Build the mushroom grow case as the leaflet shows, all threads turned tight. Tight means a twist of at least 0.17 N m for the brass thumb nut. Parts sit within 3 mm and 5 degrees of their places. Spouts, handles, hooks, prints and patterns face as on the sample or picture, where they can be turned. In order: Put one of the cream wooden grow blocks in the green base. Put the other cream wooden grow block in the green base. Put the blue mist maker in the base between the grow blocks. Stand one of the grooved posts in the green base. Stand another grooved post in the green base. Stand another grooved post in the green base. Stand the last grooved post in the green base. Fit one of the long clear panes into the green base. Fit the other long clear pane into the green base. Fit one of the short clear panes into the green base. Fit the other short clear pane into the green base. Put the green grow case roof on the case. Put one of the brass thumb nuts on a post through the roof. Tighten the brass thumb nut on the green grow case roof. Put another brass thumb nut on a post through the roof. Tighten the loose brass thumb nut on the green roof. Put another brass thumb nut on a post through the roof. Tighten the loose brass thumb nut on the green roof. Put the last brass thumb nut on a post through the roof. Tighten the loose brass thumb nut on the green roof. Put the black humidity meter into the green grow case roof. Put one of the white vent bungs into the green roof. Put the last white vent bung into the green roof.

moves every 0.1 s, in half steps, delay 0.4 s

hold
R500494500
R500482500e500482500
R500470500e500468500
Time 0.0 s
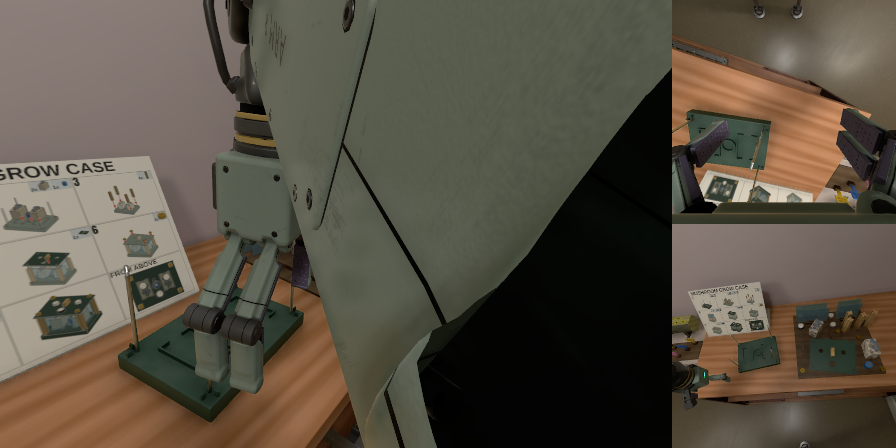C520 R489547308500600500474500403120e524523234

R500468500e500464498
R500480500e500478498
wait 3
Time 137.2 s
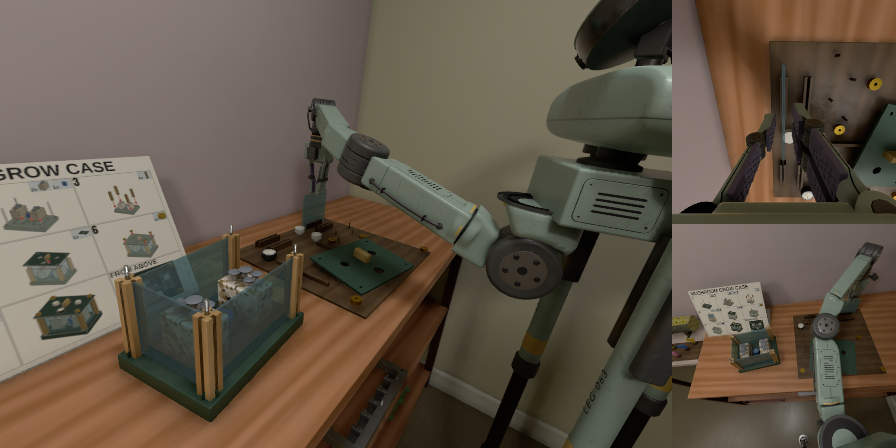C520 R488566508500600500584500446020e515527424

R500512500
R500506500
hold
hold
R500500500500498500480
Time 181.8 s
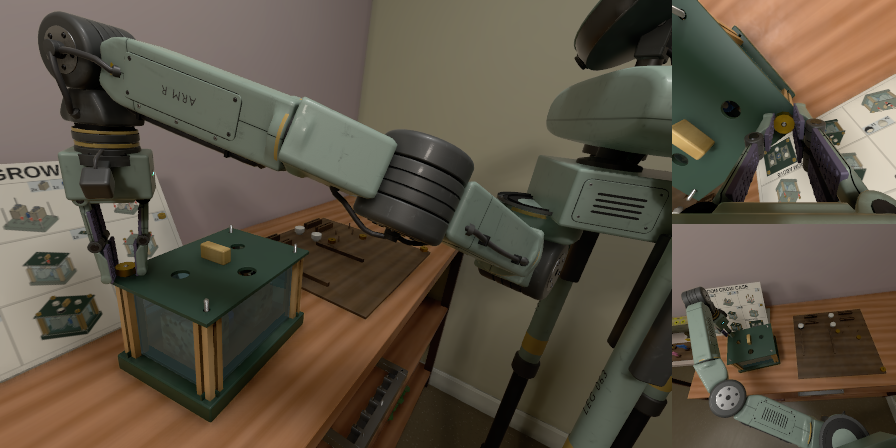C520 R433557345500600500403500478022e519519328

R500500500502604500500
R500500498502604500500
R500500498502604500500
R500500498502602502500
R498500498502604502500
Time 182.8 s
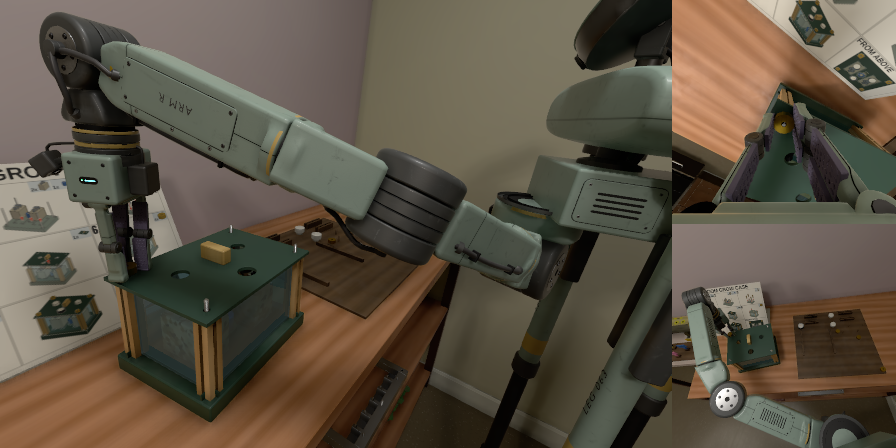C520 R434557345500600500505500600022e518523327

R498500500502604500500
R498500500502604500500
R498500500502604500500
R498500500502604500500
R498500500502604500500
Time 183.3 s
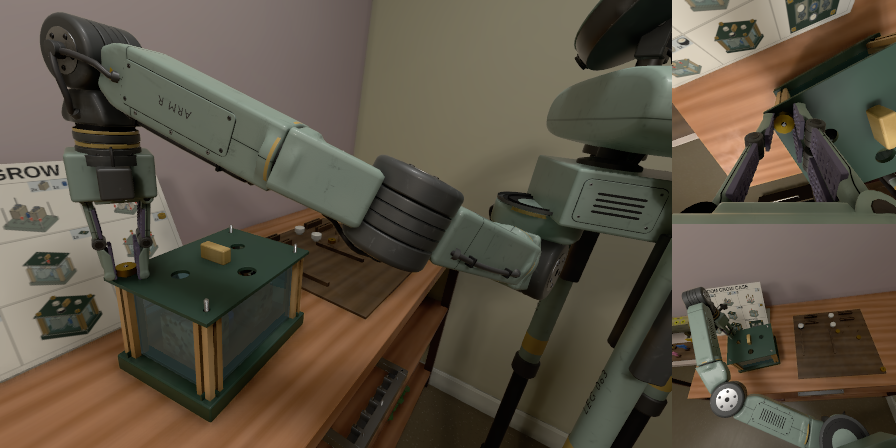C520 R433557345500600500590500543022e517525327

R498500502500606500500
R498500502500604500500
R498500502500602500500
R498500502500604500500
R498500502502604500500
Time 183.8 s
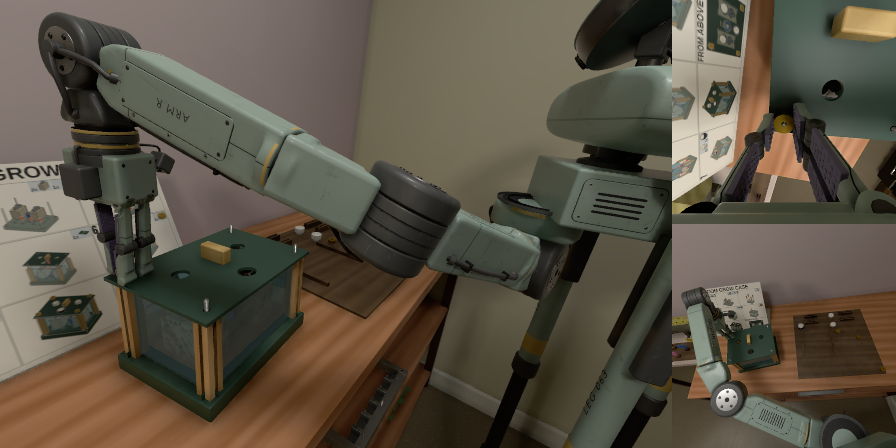C520 R433557345500600500591500458022e516526327

R500500502502596500500
R500500502502560500500
R500500502502524500500
hold
hold
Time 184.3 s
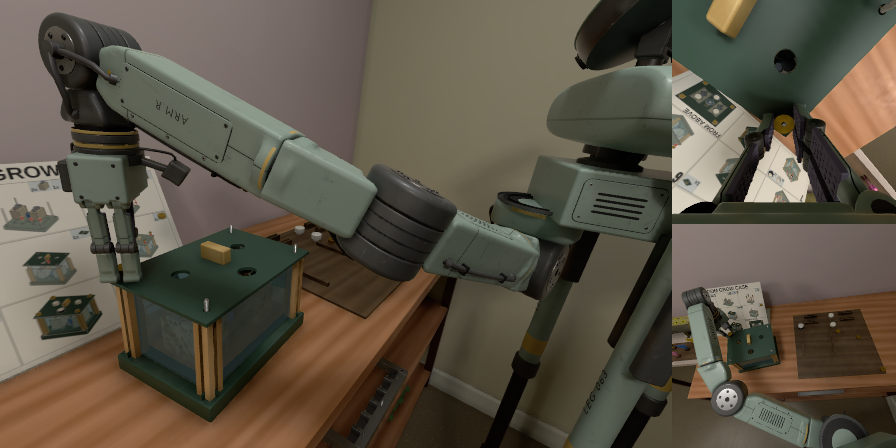C520 R433557345501600500516500401022e516527327

R500500502502494500510
R500500502502482500509
R498500502500448500500
R500498500500414500500
R500498498500400500500
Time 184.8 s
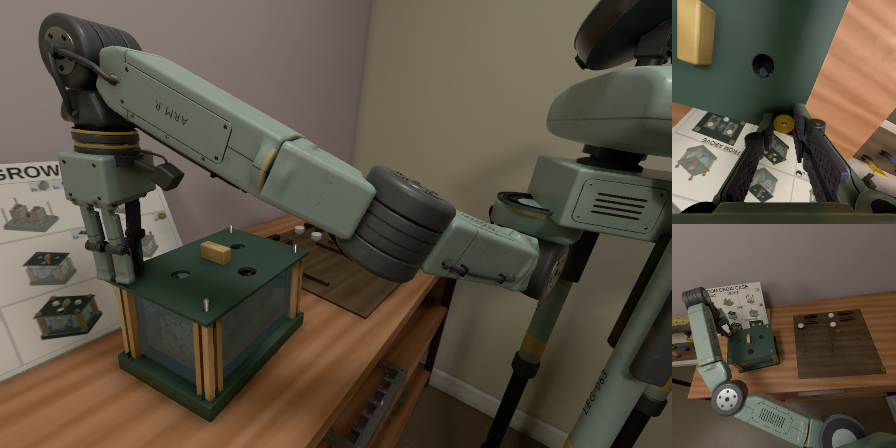C520 R433557345501600500489500401022e516527327

R500500498500394500500
R500500500500396500500
R500500498500396500500
R500500498500394500500
R500500500500396500500
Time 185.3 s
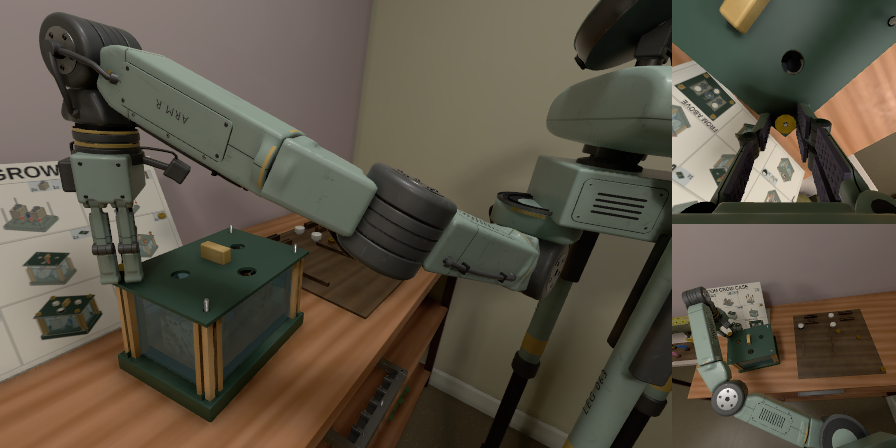C520 R433557345500600500552500415031e516526327

R500500500500396500500e498502500
R500500500500396500500
R500502500500398500500
R500500498500394500500
R500500500500394500500
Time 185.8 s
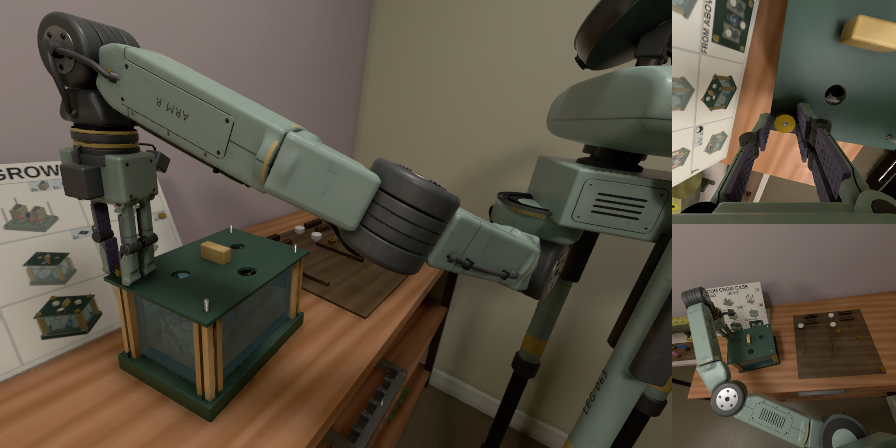C520 R433557345500600500600500496031e516526327

R500500500500394500500
R502500500500396500500
R502500500500396500500
R500500500500396498500
R500500500500394498500
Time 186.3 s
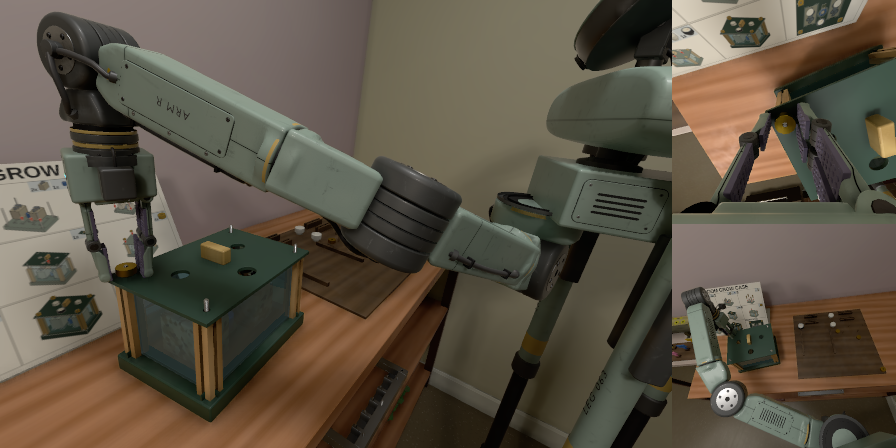C520 R433557345500600500567500574031e517525327

R500500502500394500500
R500500500500396500500
R500498500500396500500
R500500500500396500500
R502500500500394500500
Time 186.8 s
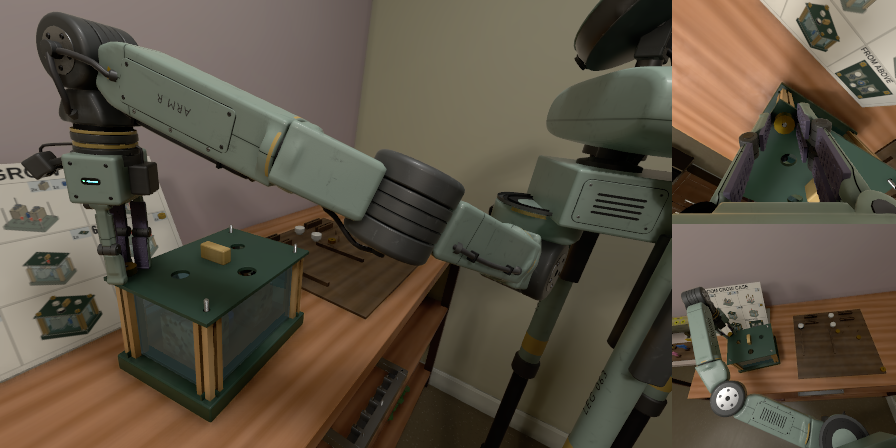C520 R433557345501600500476500597031e517523328

R500500500500394500500
R500500502500396498500
R500500502500398498500
R500500500500396500500
R500500500500398500500
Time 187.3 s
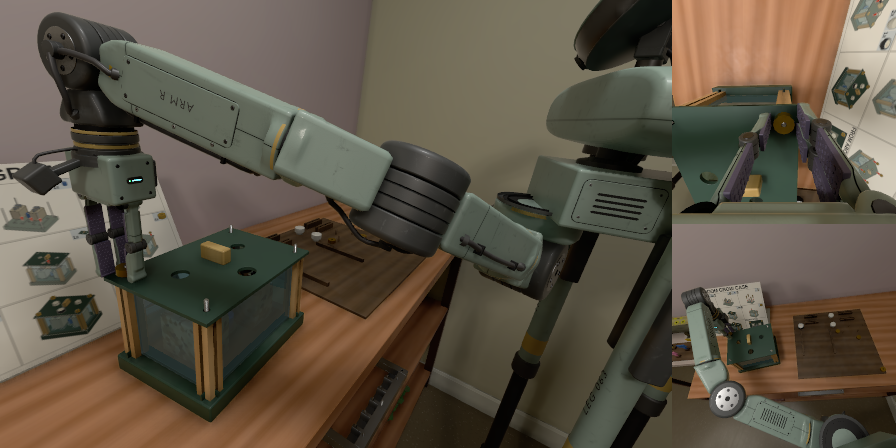C520 R433557344500600501406500534031e519521327

R500500500500404500500
R500500500500420500485
R500500500500446500500
R500500500500476500500
R498500500500500500500
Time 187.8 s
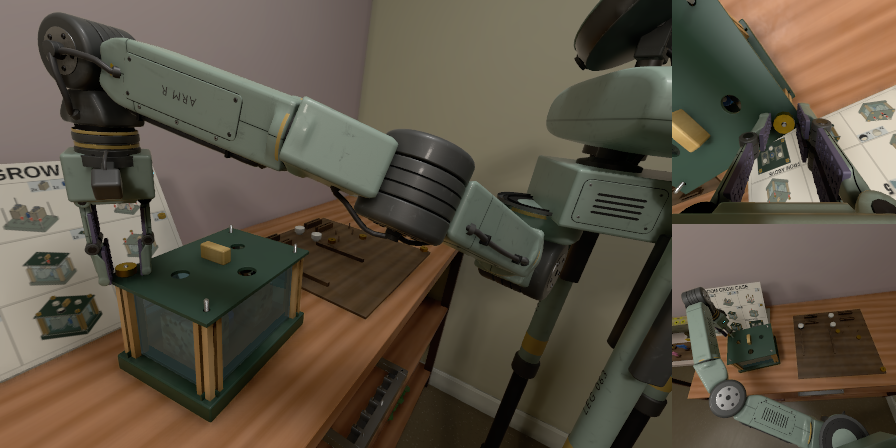C520 R433557345500600501424501435031e519518328

R500500500500520500500
R500500500500550500500
R500500500500580500500
R500500500500596500500
R500500500500600500500
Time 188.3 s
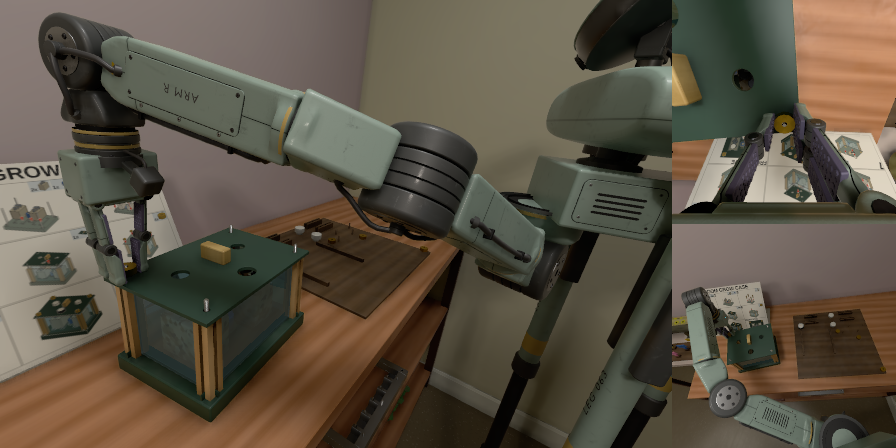C520 R434557345500600501447501415022e520517329

R500500500500604500500
R500500500500604502500
R498500500500604502500
R498500500502606500500
R498500500502604500500
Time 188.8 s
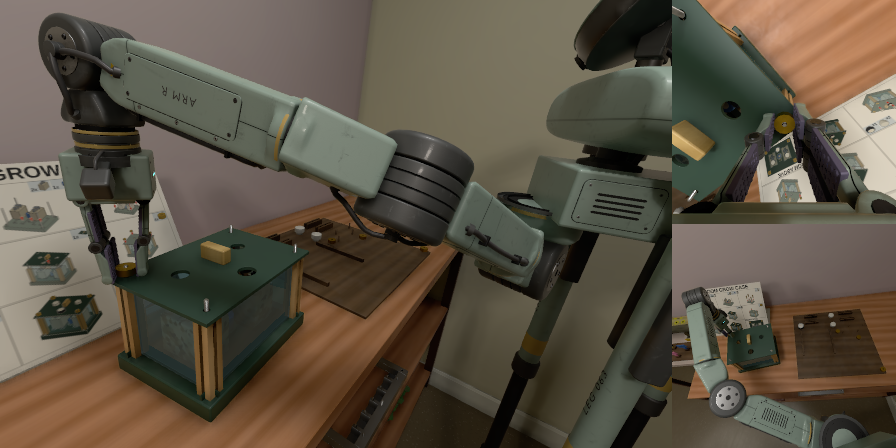C520 R434557345501600500405501469022e519519328

R498500500500604502500
R498500500500604502500
R498500500502604502500
R498500500502604502500
R498500500502604502500
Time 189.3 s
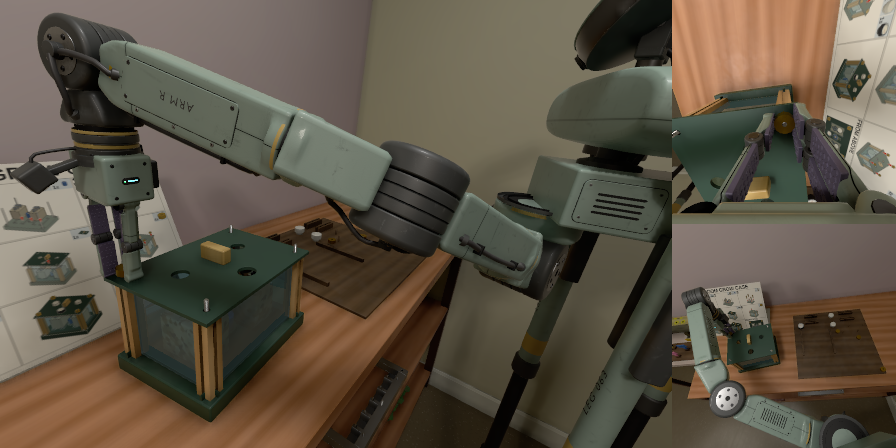C520 R434557344501600500421500561022e518521328

R498500500500606502500
R498500500502604502500
R498500500502604500500
R498500500500604500500
R498500500500604502500
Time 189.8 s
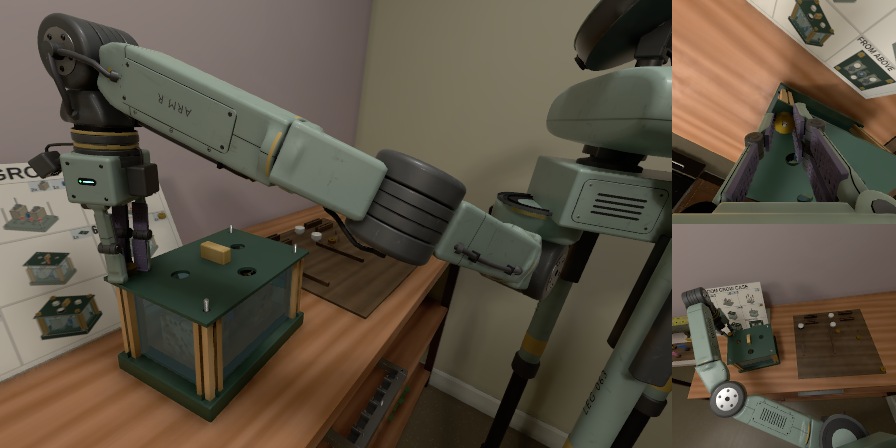C520 R433557344501600500516500599022e517524327

R498500500502606502500
R498500500500608500500
R500498500500606500500
R499498496502606502500
R497500497500606502500
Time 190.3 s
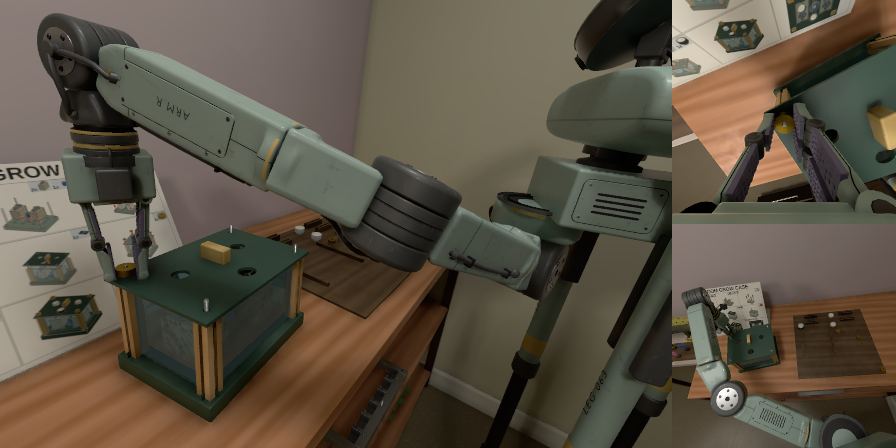C520 R433557345500600500590499543022e517525327

R498500498500606502500
R498500500500606500500
R498500500500606502500
R498500500500608502500
R500500500500608502504
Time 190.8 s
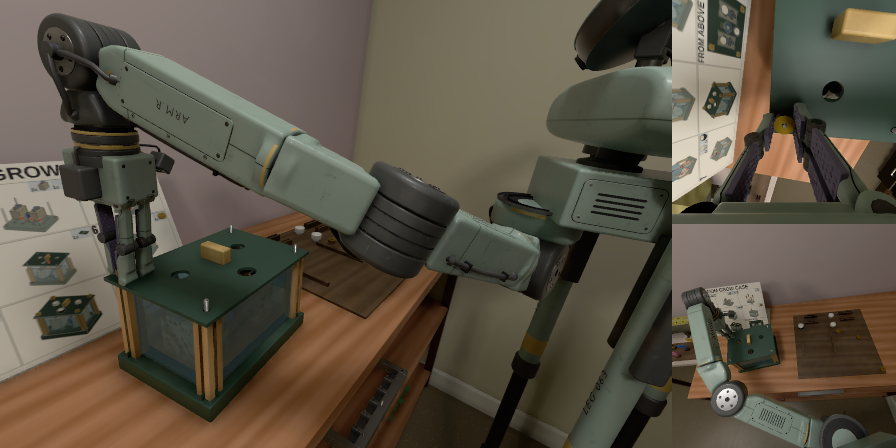C520 R433557345501600500586500450023e516527327

R500500500500600502500
R498500500500566502500
hold
hold
hold
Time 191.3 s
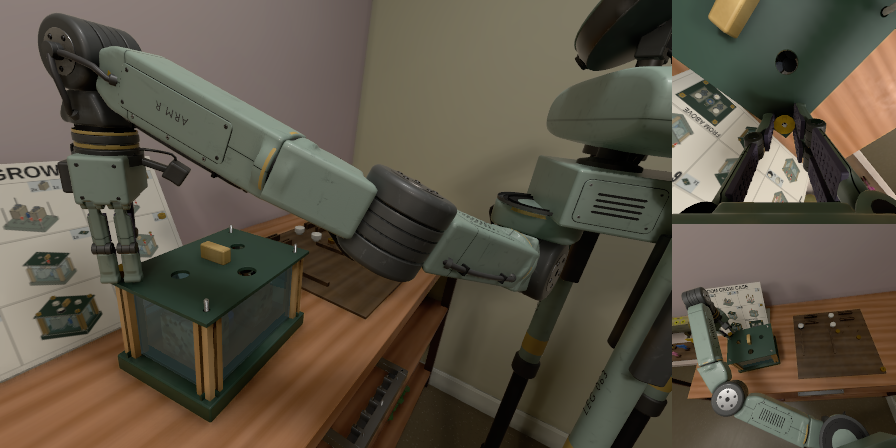C520 R434557345501600500518500402022e516527327

R500500500500502500504
hold
hold
R500500500500500500512
hold
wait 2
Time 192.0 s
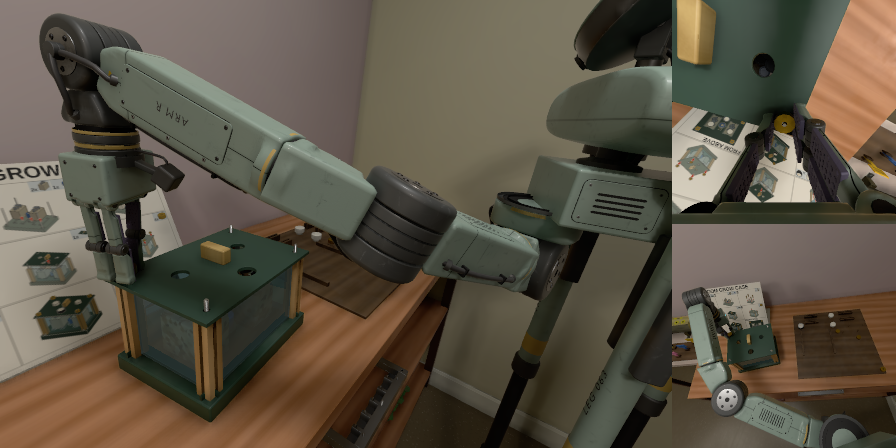C520 R433557345500600500489500401022e516528327

hold
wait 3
R500480500
R500458502500498500500
R507440513500500500500
R518432525500502500503
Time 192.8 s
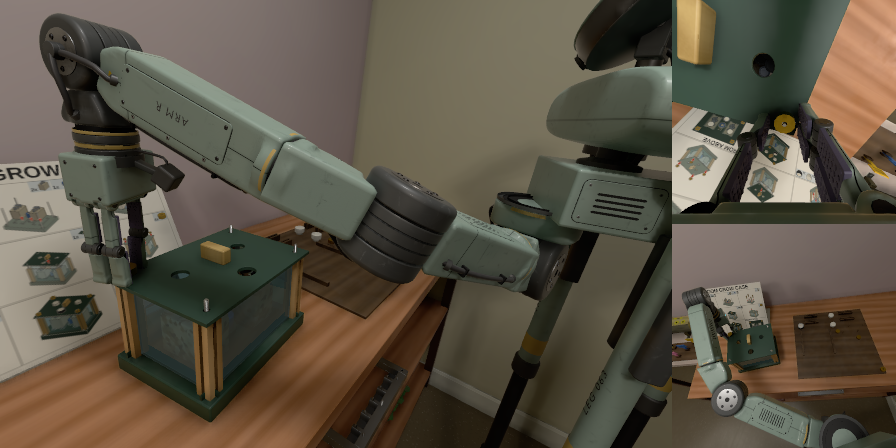C520 R433557345500600500489500401034e516528327

R533440548500496500500
R548458567500490500500
R557482582500480500500
R562500587500470498500
R563514591502460498500
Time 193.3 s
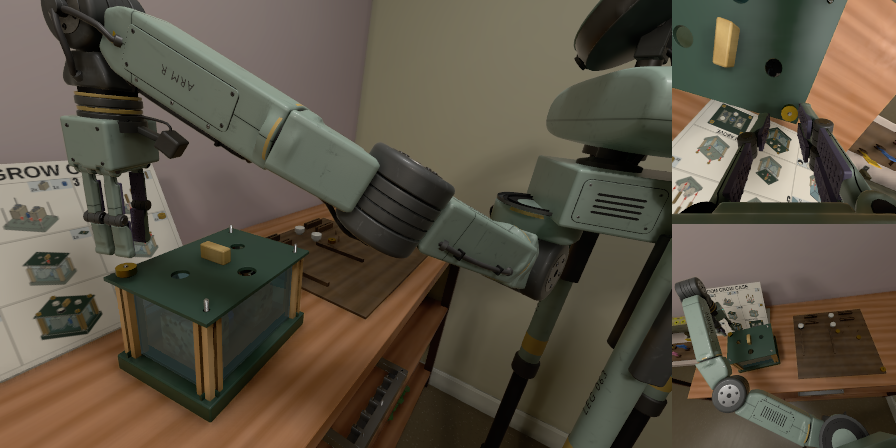C520 R436544349500600500489500401036e516520331

R563520589502452500500
R563524591502444500500
R563524589502442498500e506486501
R563526591502440498500
R561526591502438500500
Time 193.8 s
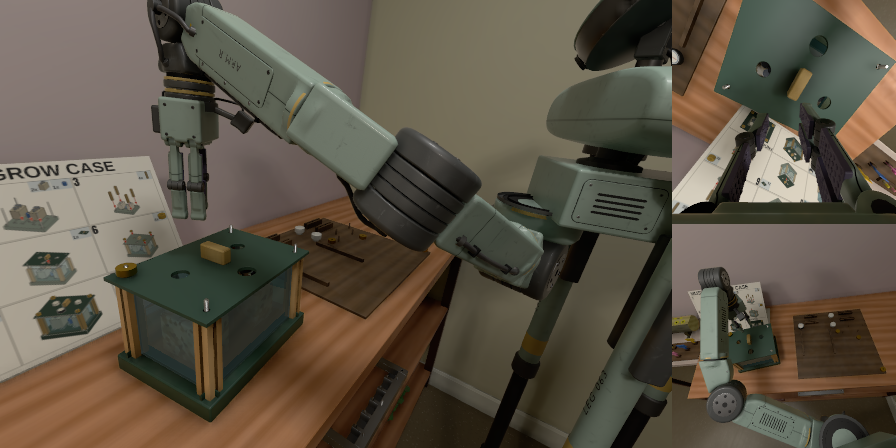C520 R450541369500600500511500401037e520519327

R561524589502440500500
R564524592502438500500
R561526591502440500500e482498529
R562526593502440500500e475504536
R559526589502440498500e470508541
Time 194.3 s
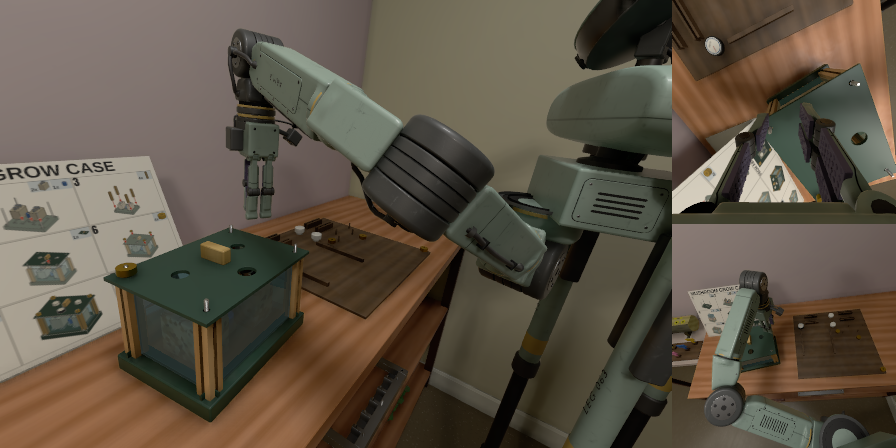C520 R466548393499600499560500420037e522515327

R561524589502440498500e465516547
R561524589502440500500e467512552
R558524587502440500500e470508558
R561524589502438500500e468510567
R558524587500440500500e467518573
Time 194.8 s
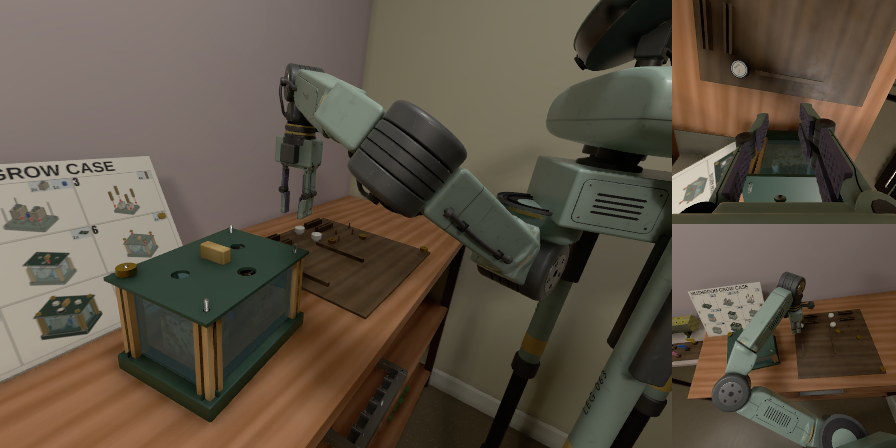C520 R483554418500600499594500465037e517513337

R559524589500440500500e474512577
R561524591502440500500e476514585
R561522589502440500500e482510586
R561524589502440500500e485516591
R561526589500444500500e494510592
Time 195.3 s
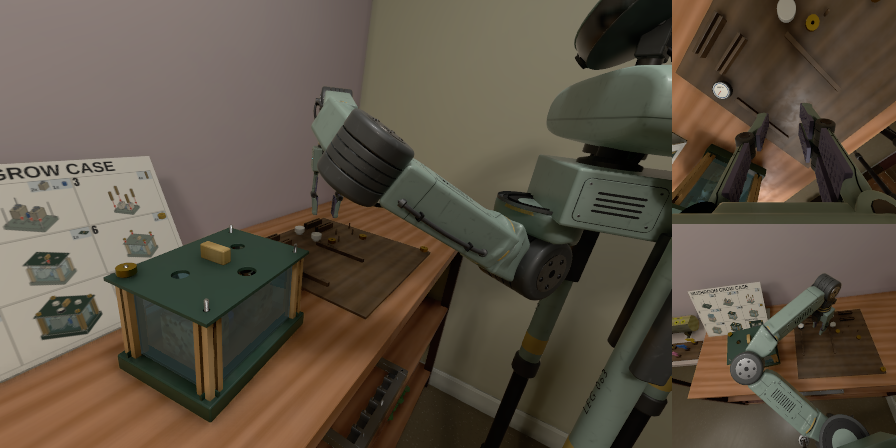C520 R498561442500600499598501520037e508516354

R559530589500452500500e500506592
R556532588502462502500e500522592
R555540584502470500500e501532590
R549550571502482500500e507526576
R539556557502490500500e507524560
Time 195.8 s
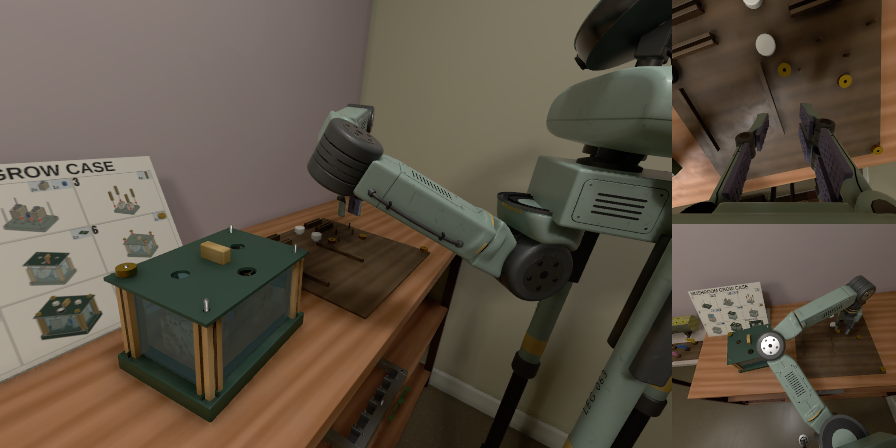C520 R515568466500600499573501568037e503519378

R524552536
R510540516
R503520503
hold
hold
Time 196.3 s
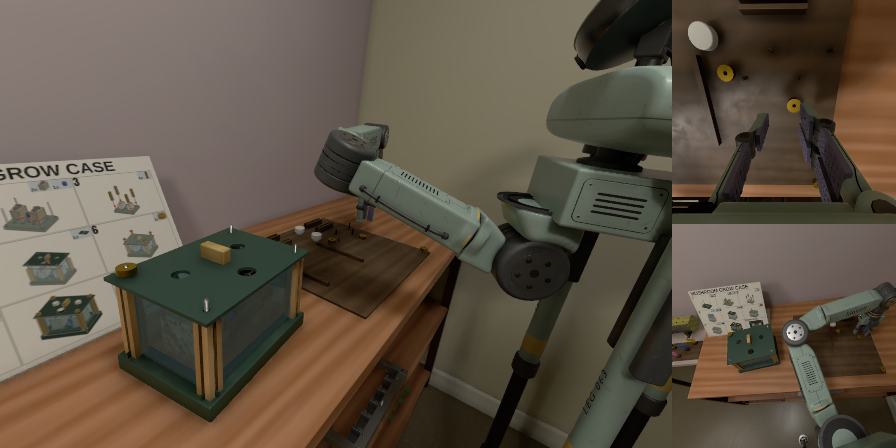C520 R529579487500600499555501584037e505525401

hold
R498512500
R500524500
R500532500
R500532500
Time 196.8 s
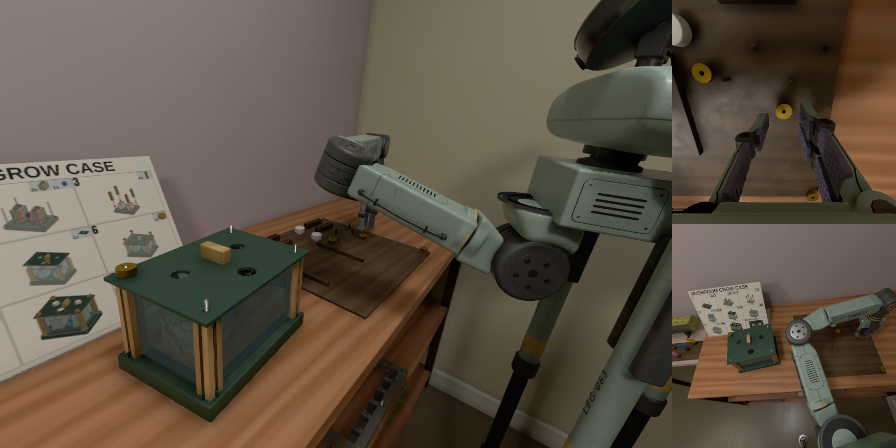C520 R530585489500600500555500584037e504527403

R500528500
R500522500
R500512500
hold
hold
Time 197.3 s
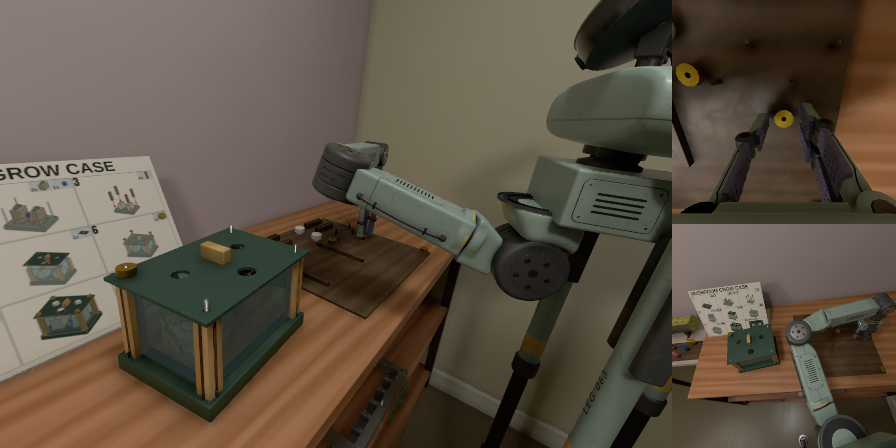C520 R530592489500600500555500584037e503531403

R500500500500500500475
hold
hold
hold
hold
hold
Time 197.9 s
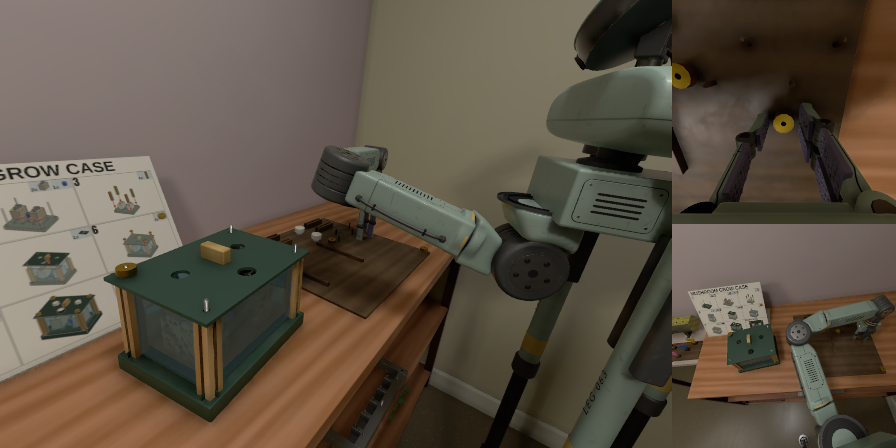C520 R530594489500600500555500584034e503531403

hold
hold
hold
hold
R499480496
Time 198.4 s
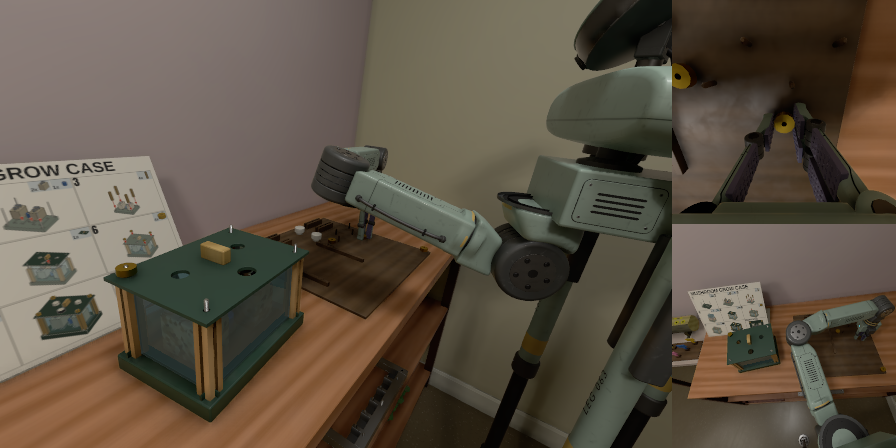C520 R530594489500600500555500584022e503532403

R496460493
R490442474500498502500
R484434454500494500500
R477430433500486500500
R472438422500476500500
R469444415498466498500
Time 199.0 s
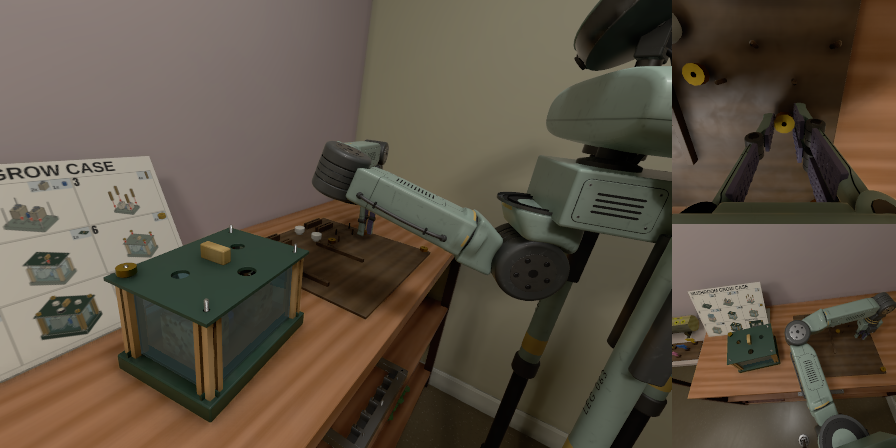C520 R529588488500600500554500584022e503529402

R468448411498456498500e503478411
R468452409498446498500e497502413
R468456411498440500500e503500413
R467456407498436500500e517484408
R467456407498436500500
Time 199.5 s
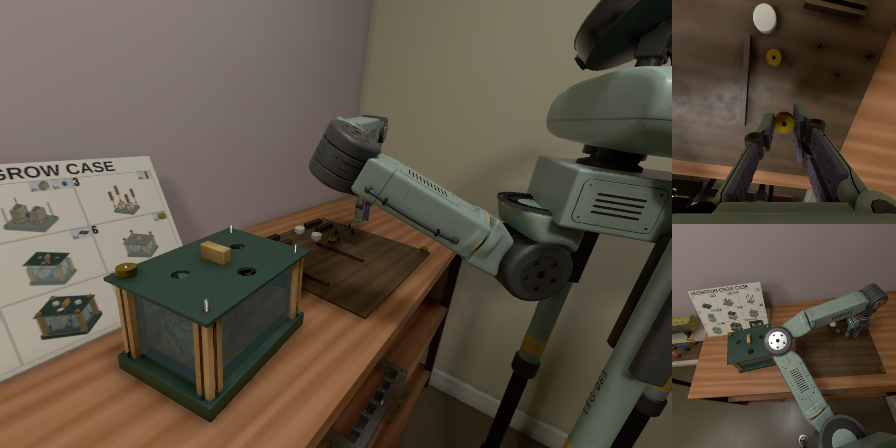C520 R522571468500600500535500594022e503520383

R467456407500434498500
R465460405500434498500
R463464406498436498500
R462466404498434500500
R460468404498434500500e554484420
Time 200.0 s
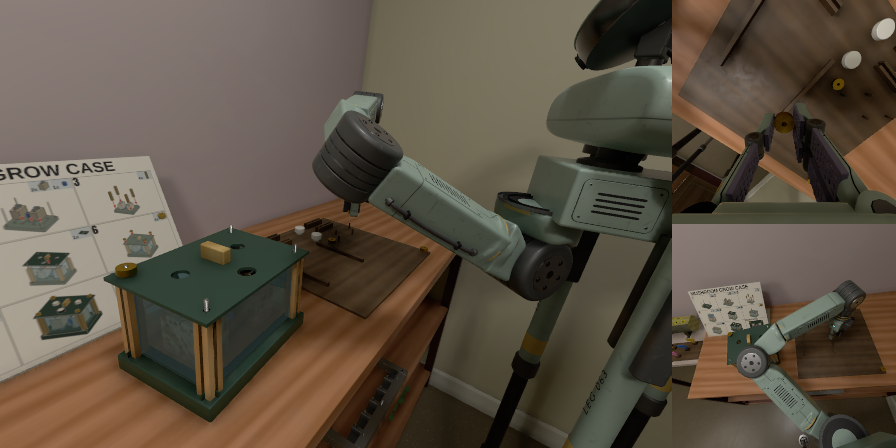C520 R514559443499600500480500598022e507516358

R463472406498436500500e552490429
R460476404498436500500
R458476403500436500500
R458480403500436500500e556494447
R458484405498438498500e535518453
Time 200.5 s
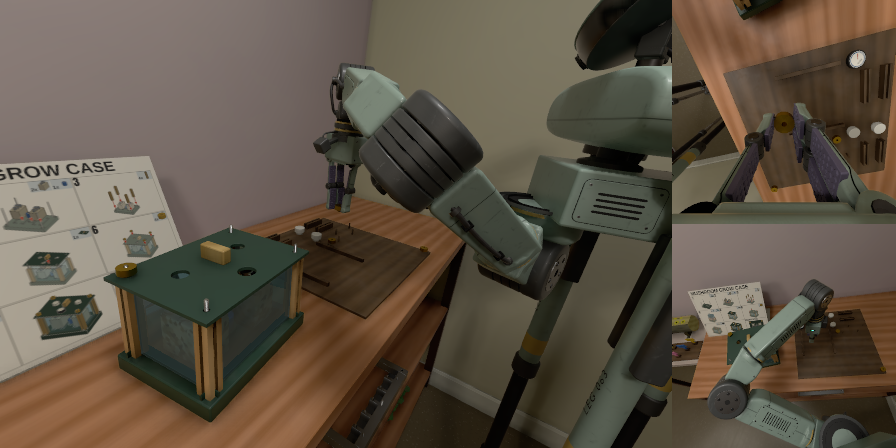C520 R505549418500600500428500569022e520510334

R456486401498440498500e529522457
R456488403498446500500e528522461
R456490401498452500500e529518465
R456494403498458500500e526516470
R454496404498458500500e521516475
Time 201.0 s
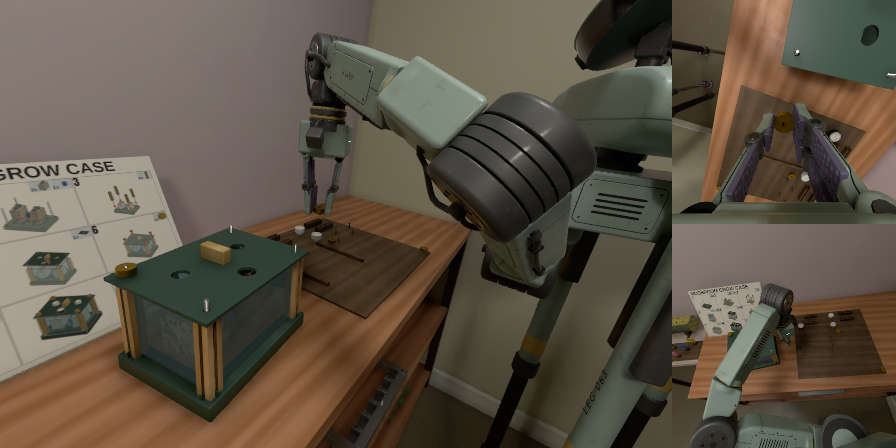C520 R493544389501600500401501511022e536511315

R455496406498456500500e520512479
R454496404498448502500e519508484
R456496403498444502500e513508487
R456500403498444500500e510506492
R455506406500450500500
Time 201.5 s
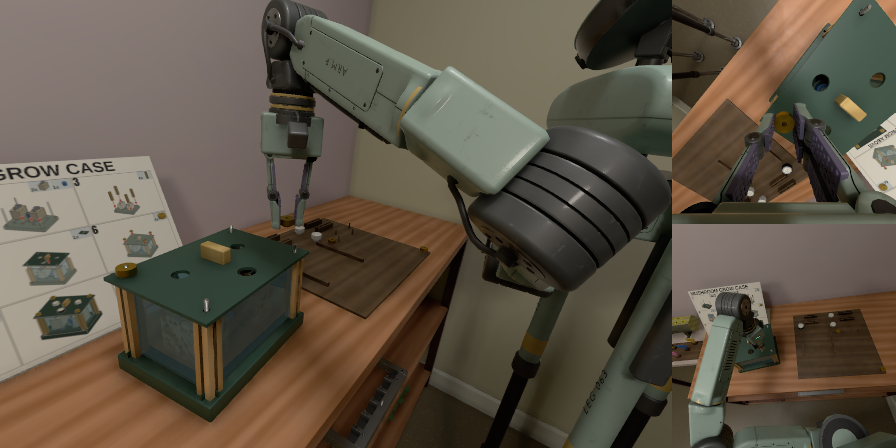C520 R481542362501600500405501468022e543516307

R459518415498460500500
R463528426498468502500e507502494
R476534454498482502500e509502494
R489530480498494500500
R497518497
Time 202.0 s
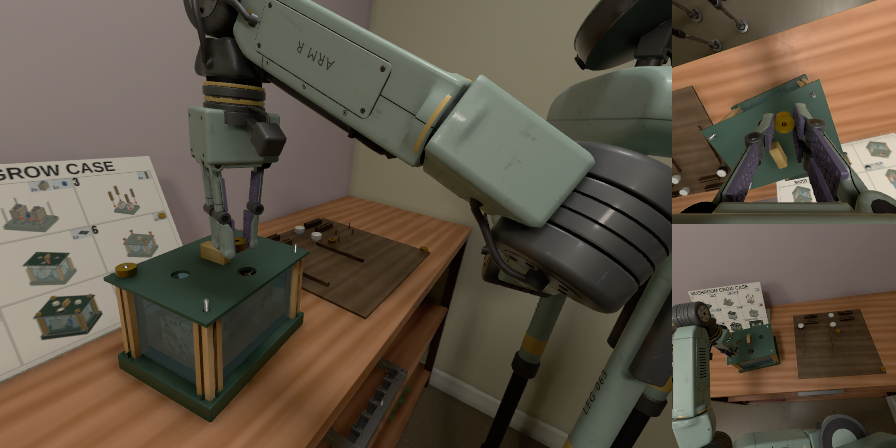C520 R471542339501600500428501431022e545517305

R498508500
hold
hold
hold
R500504500500500502500
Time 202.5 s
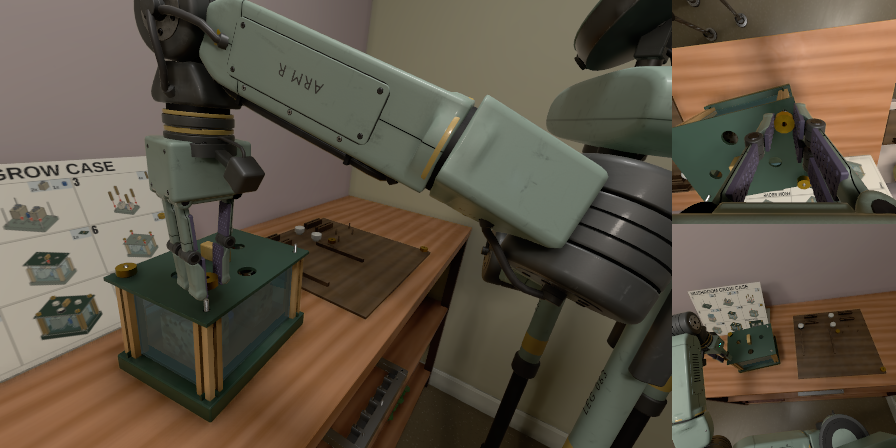C520 R466549330501600499437500422022e547519304

R500508500
R500510500502500502500
R498510502
R498510500
R500510500
R500510500
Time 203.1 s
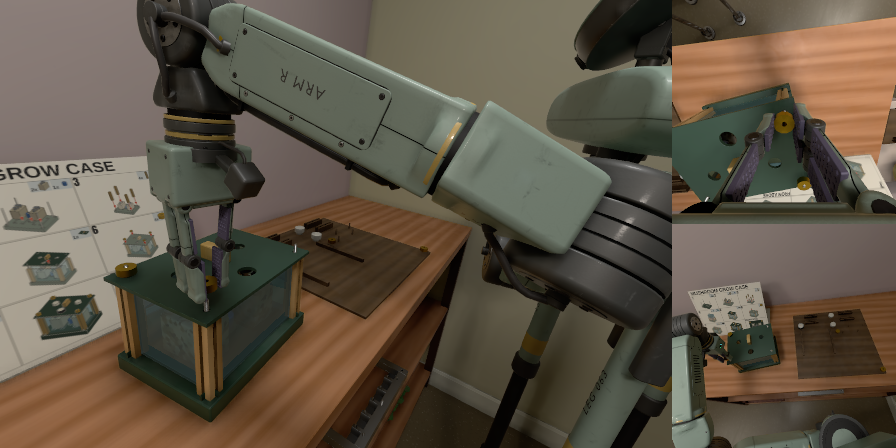C520 R466551330500600500437500423022e547520303

R500508500
R500508500
R500510500
R500510500
R500510500
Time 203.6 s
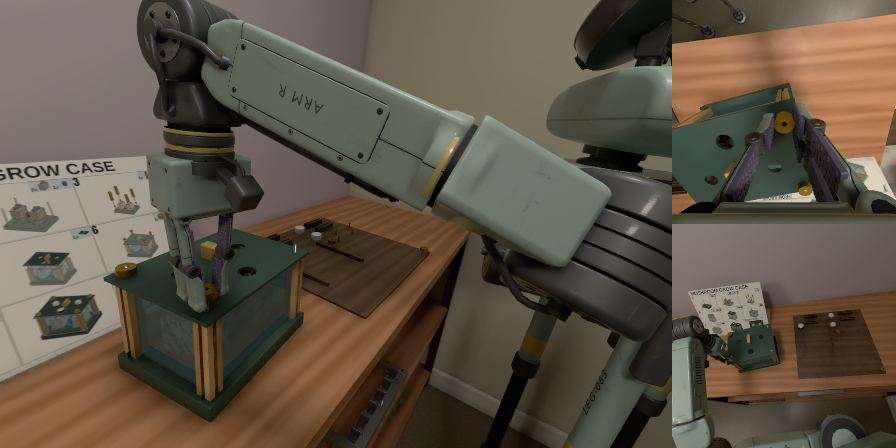C520 R466553330500600500437500423022e547521302

hold
hold
hold
R500500500500508500504
R500502500500522500500
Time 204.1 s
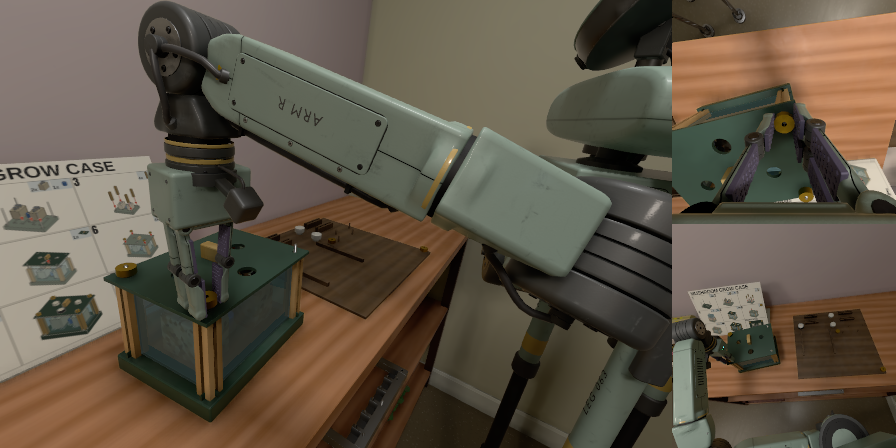C520 R466556330500600500437500423022e548522302

R500502500500552500500e504494501
R500500500500580500500
R500498500500598502500
R500498500500606502500
R500498498500610502500e498504498
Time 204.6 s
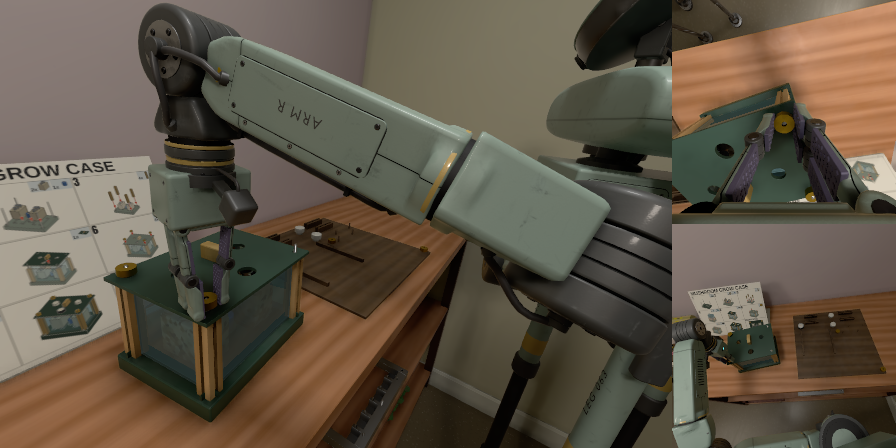C520 R466556330500600500423500436022e548522302

R498498498500612502500e502496500
R498498498500610502500
R498498500500610502500e502494502
R498498500500612502500
R498498500500612502500e500502500
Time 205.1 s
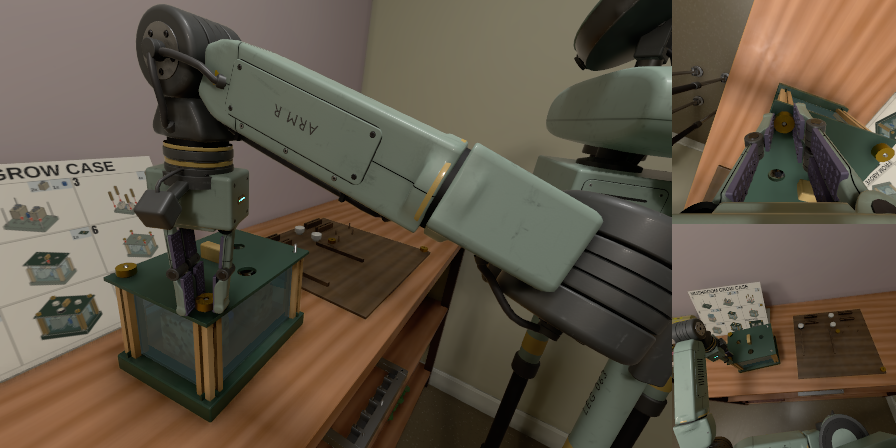C520 R466556330500600501402500519022e547524301

R498498500500610502500e504492501
R498498500500610502500
R498498500500612502500e498506498
R496498501500610502500e504498499
R496498501500612502500
